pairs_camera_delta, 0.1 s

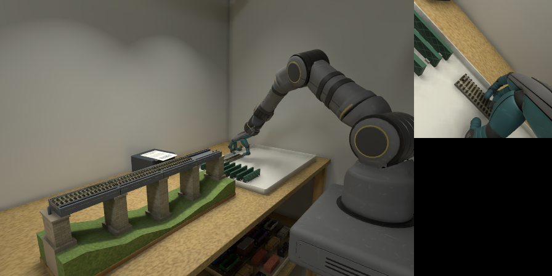R 137 75 1069, 4 98 20, -76 -10 64, 24, tips 13 14 90, 13 64 91, 5 36 62. Base. Camera 1181, -1 -97 -23

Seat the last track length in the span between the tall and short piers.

position x=+1 y=+0 z=+2 rotation rx=+0.2 ry=+0.1 rz=+0.0 grip=+1 thumb thumb_x=+0 thumb_y=+0 thumb_z=+0 index index_x=+0 index_y=+0 index_z=+0 middle middle_x=+0 middle_y=+0 middle_z=+0 | base forward=+0 left=+0 turn_left=+0.0
